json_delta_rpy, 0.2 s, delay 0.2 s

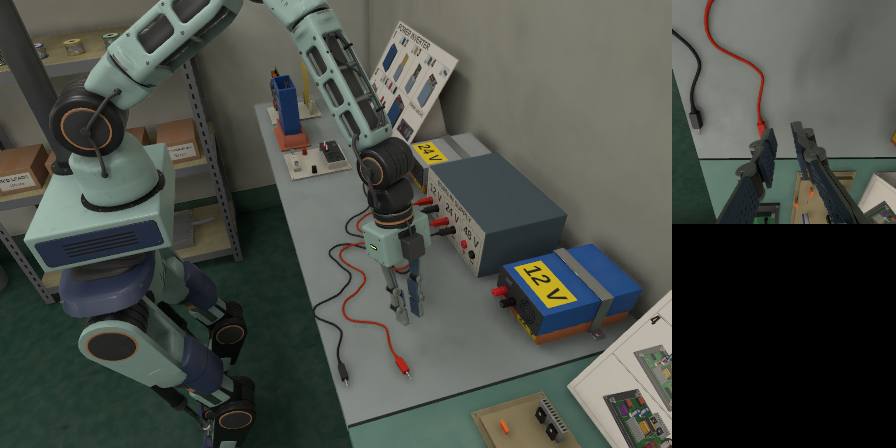R 489 -287 98, 8 -24 -97, 95 31 0, 22. Base. Camera 267 -780 731, 16 76 -63, 96 -25 -7

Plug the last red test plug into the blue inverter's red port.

{"arm": {"position": {"x": -10.2, "y": -15.0, "z": -5.7}, "rotation": {"roll": 0.1, "pitch": 0.0, "yaw": -1.8}}}
